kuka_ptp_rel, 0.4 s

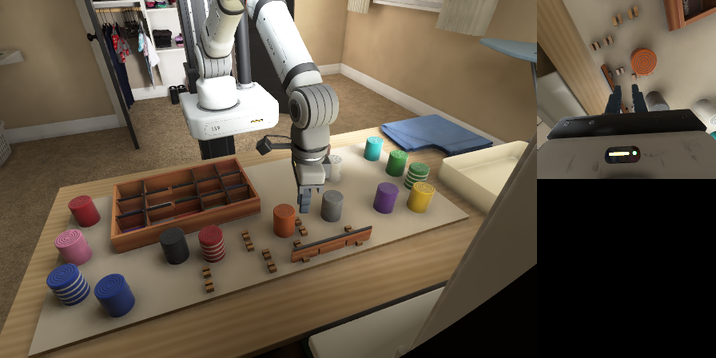R joints -4 47 80 -2 54 -67, 692 43 136, -1 -3 -100, -96 29 0, 18. Torso joints 483. Base. Camera 1115 -190 559, -76 27 -59, 36 93 -2

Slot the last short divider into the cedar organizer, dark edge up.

PTP_REL {A1 -2.29, A2 9.35, A3 -12.42, A4 1.32, A5 2.66, A6 -10.73}
